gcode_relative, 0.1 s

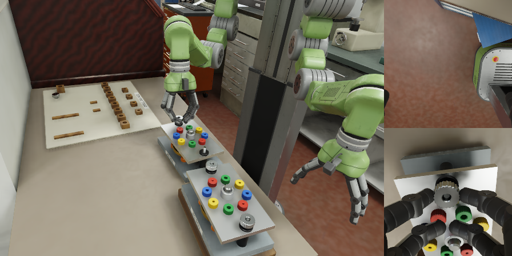R 462 34 100, 5 18 -98, -95 30 1, 23, tips 18 -20 146, 18 19 146, -18 8 143, -18 -10 143. L 358 468 72, 0 0 -100, 0 -100 0, 126, tips 18 74 147, 18 -74 147, -18 -74 147, -18 74 147. Base. Camera 914 590 520, -57 -63 -53, -77 64 7

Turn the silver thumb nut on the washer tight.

T1 G91 G1 X2.7 Y-2.3 Z0.1 A0.1 B0.1 C-12.1 S8.0
T1 M100 (thumb) -0.2 1.3 0.0
T1 M100 (index) 0.0 -1.5 -0.3
T1 M100 (middle) 0.0 -1.0 -0.3
T1 M100 (ring) 0.0 1.5 -0.7
